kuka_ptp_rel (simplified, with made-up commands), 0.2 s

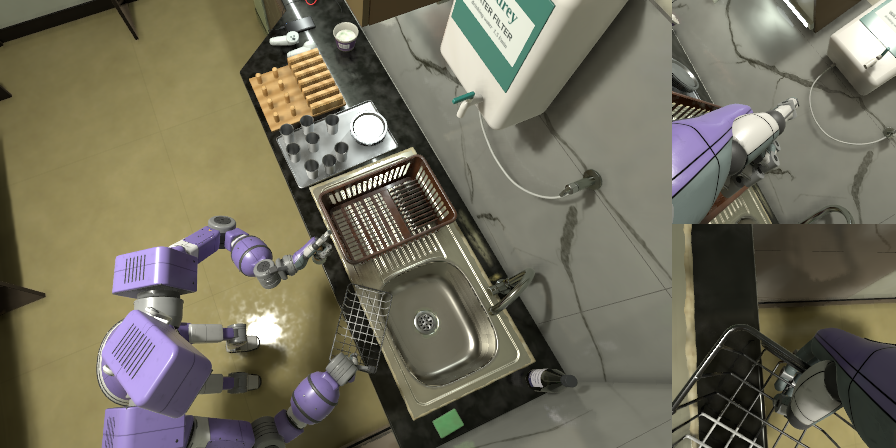R joints 71 17 -45 80 43 -99 150, 575 -58 862, 28 61 -74, -23 -71 -67, 1, tips 17 44 121, 22 64 124, 6 56 126, -13 62 122. L joints 42 41 -28 133 149 70 -30, 554 217 1139, 93 -36 5, -36 -93 -5, 0, tips 65 -95 80, 23 -40 59, 5 -38 56, -12 -36 48. Torso joints 447. Base. Camera 539 -118 2293, 1 35 -94, 100 -9 -2

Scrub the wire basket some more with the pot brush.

R: PTP_REL {A1 -0.06, A2 0.02, A3 0.00, A4 -0.03, A5 -0.02, A6 0.08, A7 -0.04}
R: GRIP(2.7)
R: SET_thumb({thumb_x 0.4, thumb_y -1.3, thumb_z 0.1})
R: SET_index({index_x -0.5, index_y 1.4, index_z 0.3})
R: SET_middle({middle_x 0.8, middle_y 2.6, middle_z -0.1})
R: SET_ring({ring_x -0.7, ring_y 3.0, ring_z -0.5})
